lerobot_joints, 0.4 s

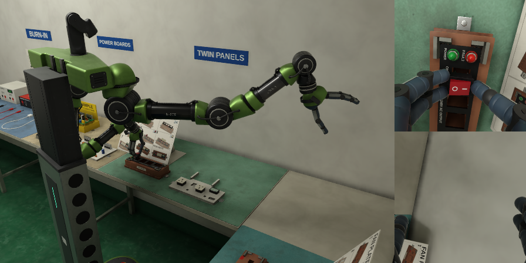R joints 50 82 48 0 -115 0, 597 -841 1366, 52 -63 -58, 37 -45 81, 126, tips 0 -75 146, 12 73 146, -12 74 147. L joints -5 -18 135 -11 -81 -163, 380 212 907, -5 -1 -100, 97 23 -5, 26, tips 0 21 145, 12 -21 147, -12 -22 146. Torso joints 639. Base. Camera -551 -1365 1831, 61 68 -41, 74 -67 -2
{"right_j1.pos": 50.2, "right_j2.pos": 81.7, "right_j3.pos": 48.3, "right_j4.pos": 0.0, "right_j5.pos": -115.5, "right_j6.pos": 0.1, "right_grip.pos": 100, "right_thumb_x.pos": 0.0, "right_thumb_y.pos": -74.8, "right_thumb_z.pos": 145.6, "right_index_x.pos": 11.5, "right_index_y.pos": 73.4, "right_index_z.pos": 146.3, "right_middle_x.pos": -11.5, "right_middle_y.pos": 73.7, "right_middle_z.pos": 146.7, "left_j1.pos": -5.1, "left_j2.pos": -18.2, "left_j3.pos": 135.0, "left_j4.pos": -11.3, "left_j5.pos": -81.3, "left_j6.pos": -163.2, "left_grip.pos": 21, "left_thumb_x.pos": 0.0, "left_thumb_y.pos": 21.4, "left_thumb_z.pos": 144.8, "left_index_x.pos": 11.5, "left_index_y.pos": -21.3, "left_index_z.pos": 146.6, "left_middle_x.pos": -11.5, "left_middle_y.pos": -21.9, "left_middle_z.pos": 146.3, "t1.pos": 639.1, "forward.pos": 0.0, "left.pos": 0.0, "turn_left.pos": 0.0}

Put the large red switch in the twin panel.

{"right_j1.pos": 50.2, "right_j2.pos": 81.7, "right_j3.pos": 48.3, "right_j4.pos": 0.0, "right_j5.pos": -115.5, "right_j6.pos": 0.1, "right_grip.pos": 100, "right_thumb_x.pos": 0.0, "right_thumb_y.pos": -74.8, "right_thumb_z.pos": 145.6, "right_index_x.pos": 11.5, "right_index_y.pos": 73.5, "right_index_z.pos": 146.2, "right_middle_x.pos": -11.5, "right_middle_y.pos": 73.6, "right_middle_z.pos": 146.8, "left_j1.pos": -4.9, "left_j2.pos": -18.8, "left_j3.pos": 133.4, "left_j4.pos": -11.1, "left_j5.pos": -79.5, "left_j6.pos": -162.6, "left_grip.pos": 9, "left_thumb_x.pos": 0.0, "left_thumb_y.pos": 10.4, "left_thumb_z.pos": 141.4, "left_index_x.pos": 11.5, "left_index_y.pos": -10.6, "left_index_z.pos": 143.6, "left_middle_x.pos": -11.5, "left_middle_y.pos": -12.2, "left_middle_z.pos": 143.5, "t1.pos": 639.1, "forward.pos": 0.0, "left.pos": 0.0, "turn_left.pos": 0.0}
